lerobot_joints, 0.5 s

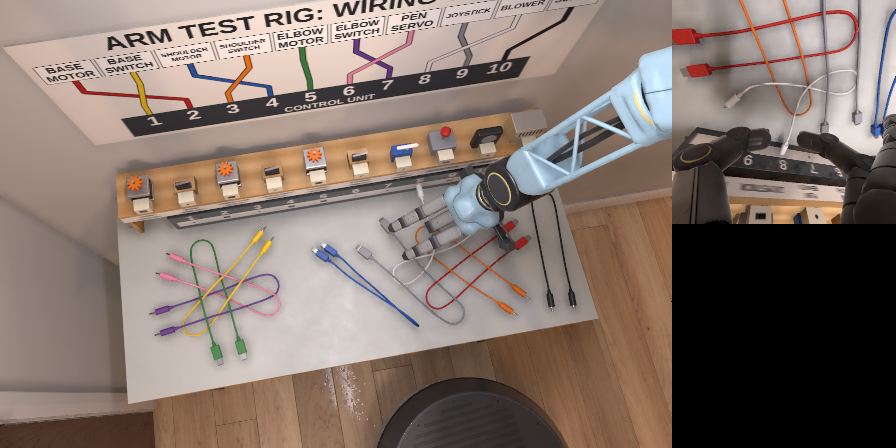R joints 12 54 11 119 -18 0 -90, 628 12 94, 14 14 -98, -20 97 11, 31, tips 0 -28 158, 30 124 157, 0 26 160, -30 125 157. Torso joints 766. Base. Camera 362 338 1157, 28 -8 -96, -27 -96 0
{"j1.pos": 12.4, "j2.pos": 54.3, "j3.pos": 10.9, "j4.pos": 118.9, "j5.pos": -17.5, "j6.pos": 0.1, "j7.pos": -89.9, "grip.pos": 20, "thumb_x.pos": 0.0, "thumb_y.pos": -27.8, "thumb_z.pos": 157.8, "index_x.pos": 30.3, "index_y.pos": 124.3, "index_z.pos": 156.8, "middle_x.pos": 0.0, "middle_y.pos": 26.1, "middle_z.pos": 159.6, "ring_x.pos": -30.3, "ring_y.pos": 124.5, "ring_z.pos": 157.1, "t1.pos": 765.5, "forward.pos": 0.0, "left.pos": 0.0, "turn_left.pos": 0.0}

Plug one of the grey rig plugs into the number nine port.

{"j1.pos": -0.6, "j2.pos": 57.4, "j3.pos": 8.6, "j4.pos": 113.7, "j5.pos": -25.9, "j6.pos": -0.1, "j7.pos": -95.9, "grip.pos": 20, "thumb_x.pos": 0.0, "thumb_y.pos": -28.0, "thumb_z.pos": 158.4, "index_x.pos": 30.3, "index_y.pos": 124.1, "index_z.pos": 157.2, "middle_x.pos": 0.0, "middle_y.pos": 26.4, "middle_z.pos": 159.9, "ring_x.pos": -30.3, "ring_y.pos": 124.4, "ring_z.pos": 157.5, "t1.pos": 765.5, "forward.pos": 0.0, "left.pos": 0.0, "turn_left.pos": 0.0}
